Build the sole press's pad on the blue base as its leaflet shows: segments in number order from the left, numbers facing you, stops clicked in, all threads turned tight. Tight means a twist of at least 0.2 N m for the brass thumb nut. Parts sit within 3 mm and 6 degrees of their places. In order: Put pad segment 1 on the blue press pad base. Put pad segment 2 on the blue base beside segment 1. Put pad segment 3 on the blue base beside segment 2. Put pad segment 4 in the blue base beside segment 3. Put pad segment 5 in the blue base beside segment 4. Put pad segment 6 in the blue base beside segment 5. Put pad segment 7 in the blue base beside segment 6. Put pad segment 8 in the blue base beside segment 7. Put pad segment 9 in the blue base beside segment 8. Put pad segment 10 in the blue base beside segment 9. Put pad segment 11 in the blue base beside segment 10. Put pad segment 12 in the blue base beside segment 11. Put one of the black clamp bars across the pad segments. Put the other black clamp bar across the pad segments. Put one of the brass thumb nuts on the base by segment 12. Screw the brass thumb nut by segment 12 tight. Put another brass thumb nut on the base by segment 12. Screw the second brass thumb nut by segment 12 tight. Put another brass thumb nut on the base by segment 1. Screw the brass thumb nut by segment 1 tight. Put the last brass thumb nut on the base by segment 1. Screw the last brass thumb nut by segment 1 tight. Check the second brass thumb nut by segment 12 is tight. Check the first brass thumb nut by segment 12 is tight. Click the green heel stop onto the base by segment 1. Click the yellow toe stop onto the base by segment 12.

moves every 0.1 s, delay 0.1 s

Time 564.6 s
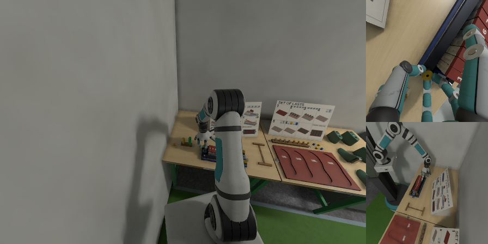C543 R546696394518597484449496414019t500483645i603467636m510514645r490514645l399467637e539559336

Rl491497493
hold
hold
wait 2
R500498499499507500500
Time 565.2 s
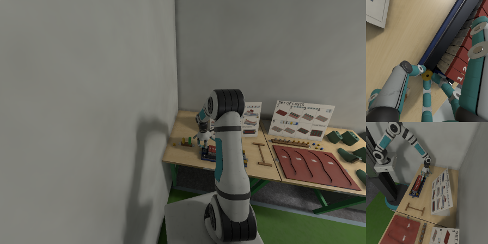C543 R546696394518597484449496414019t500483645i612464629m510514645r490514645l388464629e539559336

R501498499499515500500
R501499499500518500500
R501498499500518500500
R501498499500518500500
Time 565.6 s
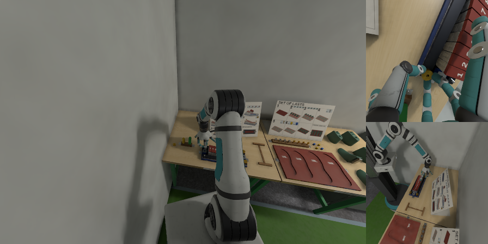C543 R546696394515597481434495425019t500483645i612464629m512513645r491515645l388464629e540560337

R501498499500518500500
R501498499500517500500
R501498499499517500500
R501498499499518500500
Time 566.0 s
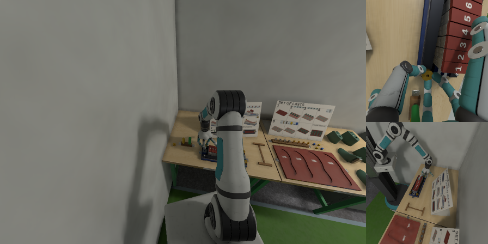C543 R547696394510597478417496445019t500483645i612464629m513513645r492515645l388464629e541561338

R501498499500518500500
R501498498500518500500
R501498498500518500500
R501498498500518500500
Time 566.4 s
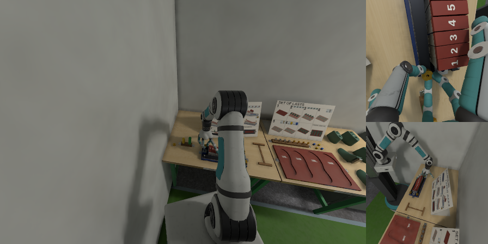C543 R547696394504597476405496470019t500484644i612464629m513512645r493516645l388464629e543562338

R500498498500518500500
R500498498500518500500
R500498498500518501500
R500498498499518501500
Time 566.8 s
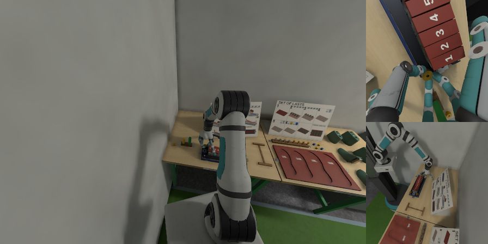C543 R547696394497597476400496496019t500484644i612464629m515511645r494517645l388464629e545561338

R500498498499517500500
R500498498500511500500
hold
hold
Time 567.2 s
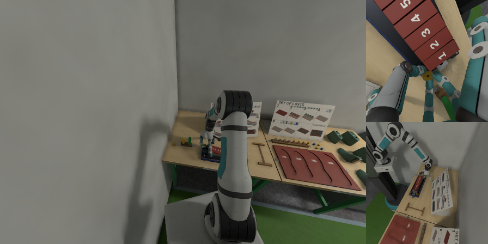C543 R547696394492597477402496518019t500484644i612464629m516511645r495517645l388464629e547561338

hold
hold
hold
hold
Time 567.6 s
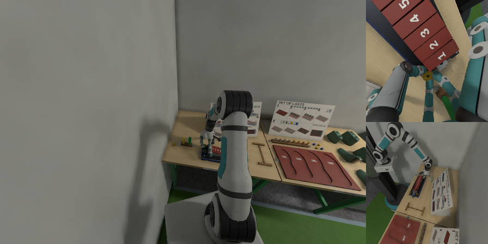C543 R547696394492597477402496518019t500484644i612464629m516511645r495517645l388464629e547561338

hold
hold
hold
hold
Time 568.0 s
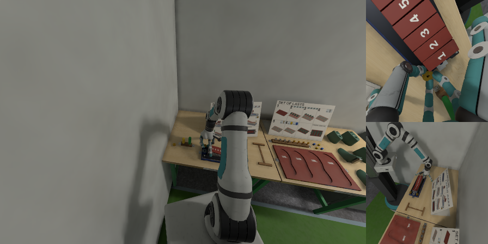C543 R547696394492597477402496518019t500484644i612464629m516511645r495517645l388464629e547561338

hold
hold
hold
hold
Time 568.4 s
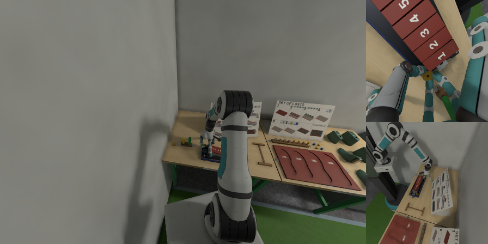C543 R547696394492597477402496518019t500484644i612464629m515511645r495517645l388464629e547561338

Rt500492499m504506500r496506500
Rt500491498
Rt500491497
Rt500488499m504506499r496506499
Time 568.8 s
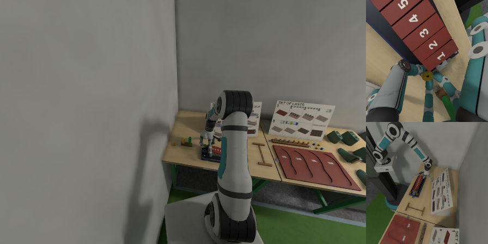C543 R547696394492597477402496519026t500480643i612464629m517513645r493520644l388464629e547561338

Rt500493503m503508501r492506501
Rt500496504m500508501r492503501
Rt500500504m499506502r494501502
R500499499t500500502m498503501r497499502
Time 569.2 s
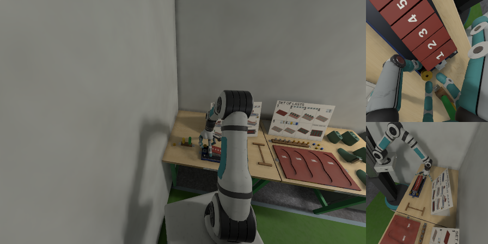C543 R547696394491597477402496519044t500469644i612464629m520522645r486526645l388464629e547561338

hold
Rt500500501
Rt500500501
Rt500500502
Rt500499501
hold
Rt500498500
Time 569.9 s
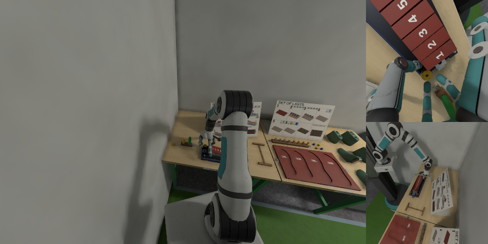C543 R547696394492597477402496519045t500470647i612464629m518525646r483525647l388464629e547561338

Rt500497499
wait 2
Rt500499500
Rt500501500
Rt500503501
Rt500504501
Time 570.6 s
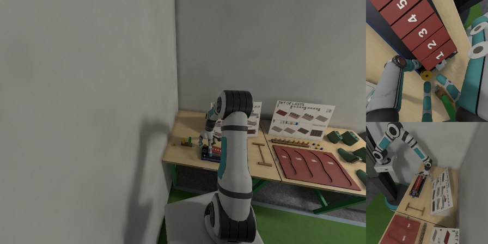C543 R547696394492597477402496519046t500468646i612464629m518525646r483525647l388464629e547561338

Rt500504501
Rt500503501
Rt500501500
Rt500497500
Rt500494499
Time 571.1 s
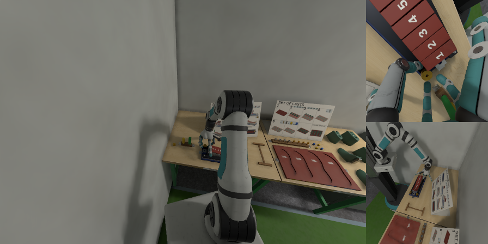C543 R547696394492597477402496519043t500473647i612464629m518525646r483525647l388464629e547561338

Rt500492499
Rt500491499
hold
Rt500499500
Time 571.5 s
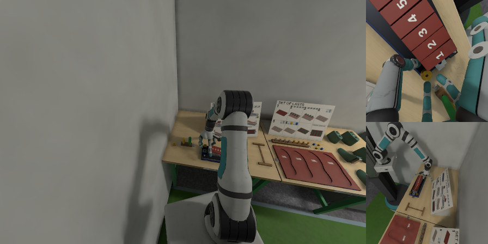C543 R547696394492597477402496519049t500464646i612464629m518525646r483525647l388464629e547561338

Rt500505501
Rt500507501
R500498499t500511501
R499490500500496501500t500512500
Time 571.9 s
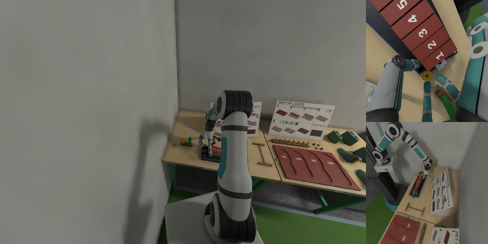C543 R547696394492597477402496519046t500468647i612464629m518525646r483525647l388464629e547561338

R496481501501491503500t500505500
R492479502502485504500t500497500
R489483502501483504500t500493500
R487490502500496501500
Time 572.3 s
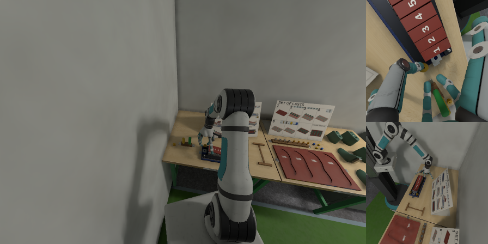C543 R544689395491597477400491502043t500474647i612464629m518525646r483525647l388464629e546558335

R488498501499511497500
R492502499499516496500
R496503499499513497500
R498501499499507499500
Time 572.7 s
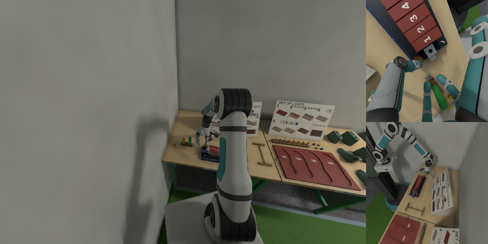C543 R540688395492597477401495515045t500470647i612464629m518525646r483525647l388464629e544557335

hold
hold
hold
Rt500502500m498498500r501498500
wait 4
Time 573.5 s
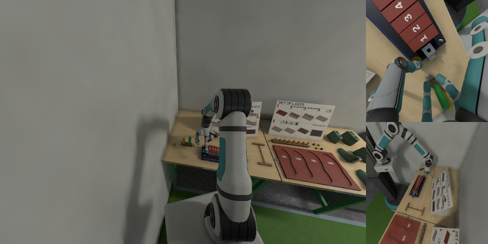C543 R539688395491597477402496519041t500472647i612464629m517523646r484523647l388464629e544558335

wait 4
R503499499501493500500
R505499498502485500500
R505499498503476500500
R506500498503468500500
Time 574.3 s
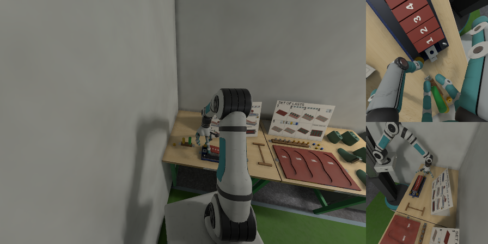C543 R541688395495597477400495503041t500472647i612464629m516523646r484523647l388464629e543558335

R506499498502464499500
R506499497501463499500
R506499498500463499500
R506500498499464499500
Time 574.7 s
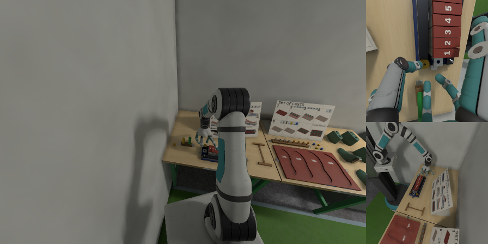C543 R543688394507598480414496450041t500472647i612464629m516523646r484523647l388464629e541556334

R506501498498468499500
R505502498498474498500
R504504498499483499500
R503507498499491499500
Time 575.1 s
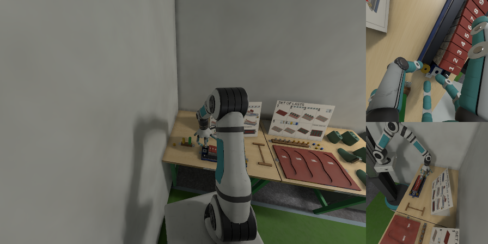C543 R546689394518597483444496417041t500472647i612464629m516523646r484523647l388464629e539556333

R502510499500496500500
R501512500
R501510499500500500500
R501508499
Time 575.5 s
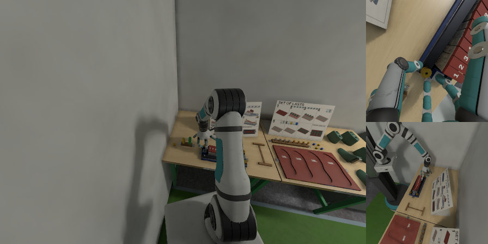C543 R546694394518597484449495414041t500472647i612464629m516523646r484523647l388464629e539558335

R500504499
hold
hold
hold
Rt500504500i501499500m498498500r502497500l499500500
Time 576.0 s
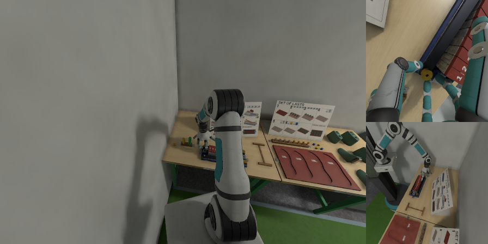C543 R546696394519597484449495414041t500472647i612464629m516523646r484523647l388464629e539559336

Rt500507500m496495500r504494500
Rt500510500m494492500r506491500
Rt500511500m493491500r507490500
Rt500504499m499498499r502497499
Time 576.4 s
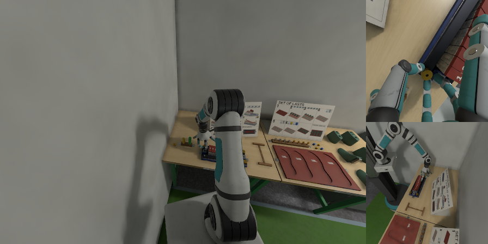C543 R546696394519597484449495414026t500479647i613463629m513518647r488517647l387463629e539559336

Rt500510493i498501502m495493495r505493494l502501502
R501500499t500520486i495502504m491487489r511485487l505501504
Rt500526481i493502506m487482486r514480484l507502506
Rt500525483i494502505l506502505
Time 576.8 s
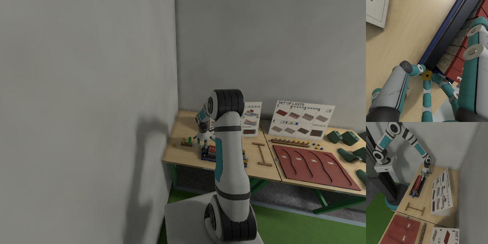C543 R546696394519597484449495414020t500482645i610464632m510514645r489515645l390464632e539559336

Ri494502505m488483488r513482487l506502505
Ri494502505l506502505
Ri494502504l506502505
Ri494502504l506502504
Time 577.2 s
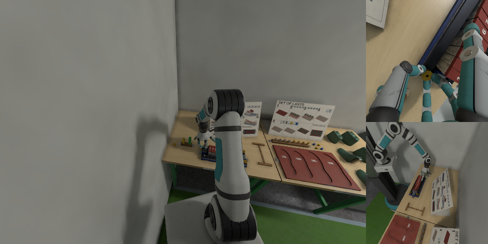C543 R547696394518597484449495414019t500483645i603466638m510514645r489514645l397466638e539559336

Rl503501502
Ri505498495l495498496
Ri507498494l495498495
Ri508498494l495498495
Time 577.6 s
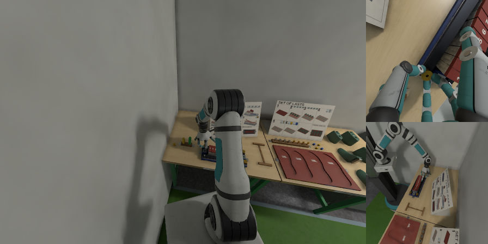C543 R547696394518597484449495414019t500483645i600467639m510514645r489514645l399467639e539559336

Ri510497492l495498495
Rl491497492
hold
hold
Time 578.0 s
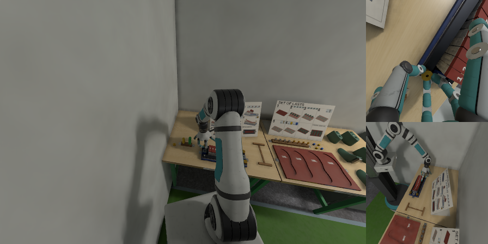C543 R547696394518597484449495414019t500483645i610464631m510514645r489514645l392465632e539559336

hold
hold
hold
R500498500500508500500
R501498500500515500500
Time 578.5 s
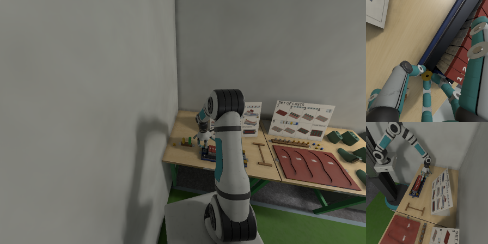C543 R546696394518597483447495415019t500483645i611464630m510514645r489514645l389464629e539559336

R501498500500517500500
R501498499500518500500
R501498499500518500500
R501498499500518500500
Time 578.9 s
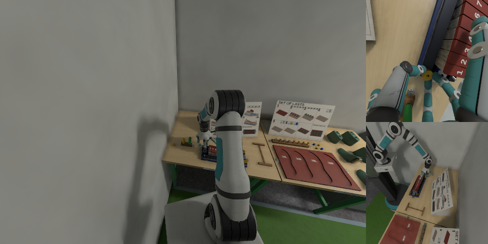C543 R547696394513597479427495432019t500484645i611464630m513513645r493516645l389464629e540560337

R501498498500518500500
R501498498500518500500
R501498498500518500500
R501498497499518500500
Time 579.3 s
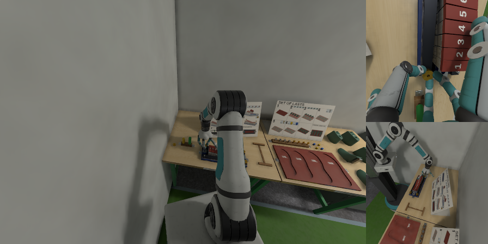C543 R547696394508597477411496454020t500484644i611464630m517511646r496517645l389464629e542561338

R501498497499519500500
R501498497500519500500
R501498496500519500500
R500498497500519501500
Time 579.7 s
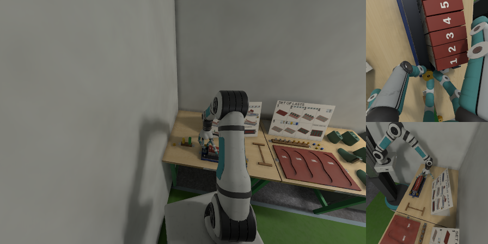C543 R547696394501597476402496479019t500485644i611464630m516509645r496518645l389464629e544562338

R500498500500518501500
R500498501500518500500
R500498501500518500500
R499498501500517500500
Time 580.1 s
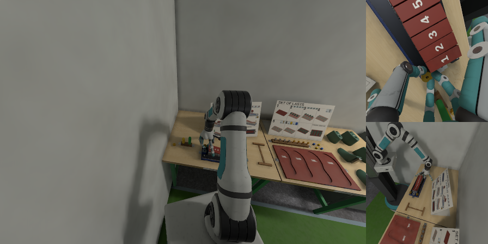C543 R547696393494597476400496506018t500485644i611464630m516506644r498519645l389464629e546561338

R499498501500511500500
hold
hold
hold
hold
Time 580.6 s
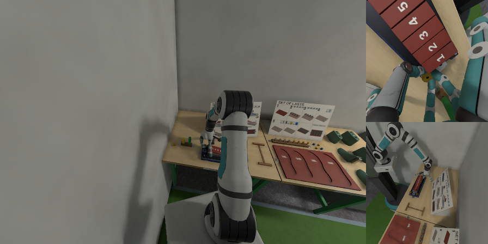C543 R547696393492597477402496519019t500486643i611464630m517506644r499520645l389464629e547561338

hold
hold
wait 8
Rt500493498m504506500r496506500
Rt500491498
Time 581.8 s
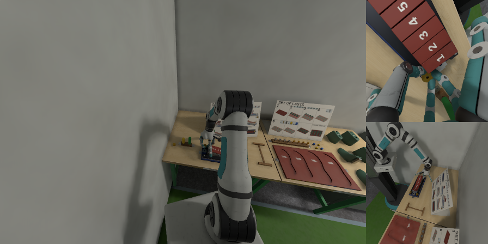C543 R547696393492597477402496519019t500486643i611464630m517506644r499520645l389464629e547561338

Rt500491498
Rt500490497m504506499r496506499
Rt500491503m501509500r491504501
Rt500494505m500512502r489502502
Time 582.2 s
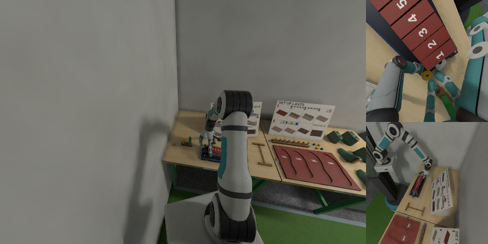C543 R547696394492597477402496519035t500474640i611464630m521512643r495526644l389464629e547561338

Rm498510503r490499502
Rt500500503r494498502
Rr497498501
Rt500500501m499501501r498499501
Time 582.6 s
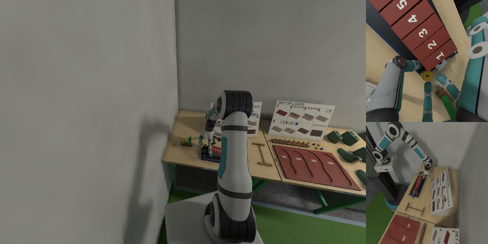C543 R547696394491597477402496519045t500470646i611464630m519524646r483526646l389464629e547561338

Rm499501501
Rt500499501
hold
Rt500498501
hold
Rt500497501
hold
Rt500497501
hold
hold
Rt500497500
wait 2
Rt500499500
Rt500501500
Rt500502501
Rt500503501
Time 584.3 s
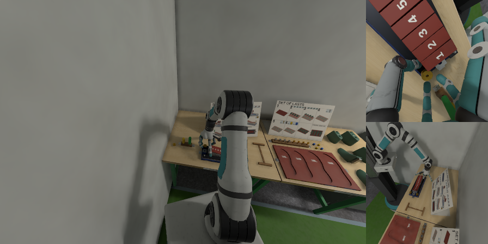C543 R547696394492597477402496519046t500469646i611464630m518525647r482525647l389464629e547561338

Rt500504501
hold
Rt500502500
Rt500499499
Rt500496499
Rt500493498
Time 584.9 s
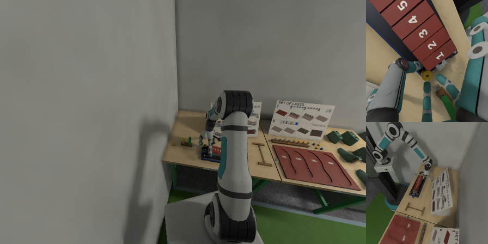C543 R547696394492597477402496519044t500472647i611464630m518525647r482525647l389464629e547561338

R501498500t500492499
R502489505503501499500t500493500
R504478511506503498500t500500501
R506466518508505496500t500504501
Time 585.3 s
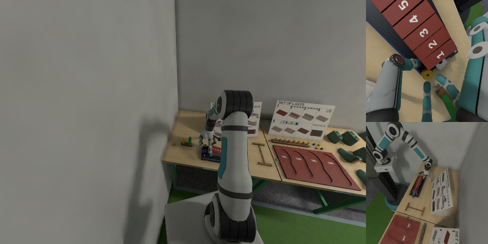C543 R547694395492597478402496520049t500464645i611464630m518525647r482525647l389464629e547560337

R507459523510505495500t500505501
R505462522510504496500
R501471516509502496500t500502500
R494487507507498497500
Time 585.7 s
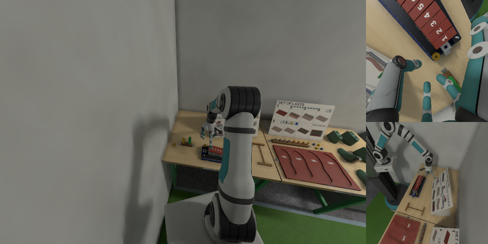C543 R550679404497600493403499526046t500468647i611464630m518525647r482525647l389464629e546553330

R487503498504494499500
R482522491498491501500
R482535488493492503500
R488537492489496505500
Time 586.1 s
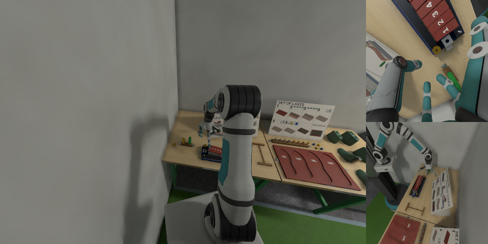C543 R545680405499600497402500519046t500469646i611464630m518525647r482525647l389464629e544552329

R495532497487500506500
R499524499489502504500
R500515499493503502500
R500506499497502501500
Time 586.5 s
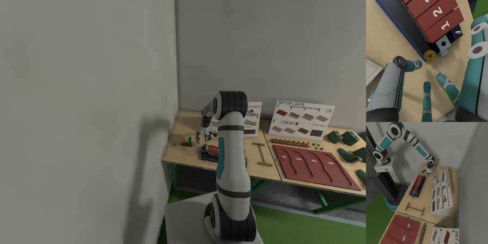C543 R541694402493598480402496517046t500469646i611464630m518525647r482525647l389464629e544563340

R500501499499501501500
R500499499
hold
Rt500502500m499498500r501498500
